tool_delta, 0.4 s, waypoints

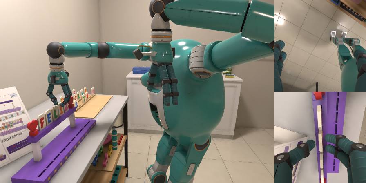R -355 293 843, -3 100 -1, 99 3 -14, 18, tips 0 -18 145, 12 17 146, -12 17 147. L 67 162 562, 0 100 0, -32 0 95, 126, tips 0 75 145, 12 -74 147, -12 -74 147. Base. Camera 488, 0 27 96, 100 0 0

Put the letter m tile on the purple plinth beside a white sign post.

R525491447503500500504t500498500i500502500m500502500 L500500500 B500500500
